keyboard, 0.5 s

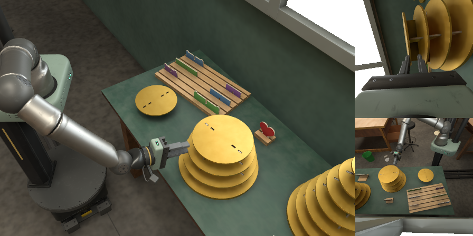R 29 896 640, 91 17 38, -15 99 -8, 20. Base. Camera 1054, 0 76 65, 100 0 0

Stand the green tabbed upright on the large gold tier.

> a9 f15 w63 k14 q2 j23
